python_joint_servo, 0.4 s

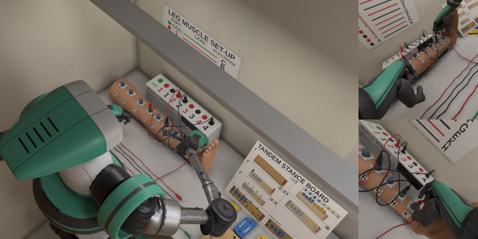R joints 57 35 -86 101 23 -56 67, 484 -28 949, 7 6 -100, 96 26 8, 10, tips 17 30 107, 18 65 108, 6 44 71, -10 40 64, -21 39 58. L joints -36 30 16 121 69 -45 -28, 332 262 937, 14 -32 -94, -91 32 -24, 12, tips 18 -28 107, 18 -66 108, 7 -44 74, -10 -40 66, -22 -39 60. Torso joints 417. Base. Camera -256 -584 2420, 44 38 -81, 71 -70 6
right.servo_j([0.993, 0.619, -1.498, 1.761, 0.401, -0.983, 1.173])
right.gripper.move(0.010)
right.move_thumb(0.017, 0.030, 0.107)
right.move_index(0.018, 0.065, 0.108)
right.move_middle(0.006, 0.044, 0.071)
right.move_ring(-0.010, 0.040, 0.064)
right.move_little(-0.021, 0.039, 0.058)
left.servo_j([-0.628, 0.532, 0.275, 2.116, 1.200, -0.786, -0.489])
left.gripper.move(0.012)
left.move_thumb(0.018, -0.028, 0.107)
left.move_index(0.018, -0.066, 0.108)
left.move_middle(0.007, -0.044, 0.074)
left.move_ring(-0.010, -0.040, 0.066)
left.move_little(-0.022, -0.039, 0.060)
torso.move(0.417)
base.move(0.000, 0.000, 0.000)

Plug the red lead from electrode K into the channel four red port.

right.servo_j([1.005, 0.710, -1.460, 1.974, 0.427, -1.113, 1.206])
right.gripper.move(0.011)
right.move_thumb(0.017, 0.028, 0.106)
right.move_index(0.017, 0.066, 0.107)
right.move_middle(0.006, 0.043, 0.074)
right.move_ring(-0.010, 0.040, 0.066)
left.servo_j([-0.630, 0.531, 0.276, 2.118, 1.198, -0.786, -0.488])
left.move_thumb(0.017, -0.028, 0.107)
left.move_little(-0.021, -0.039, 0.060)
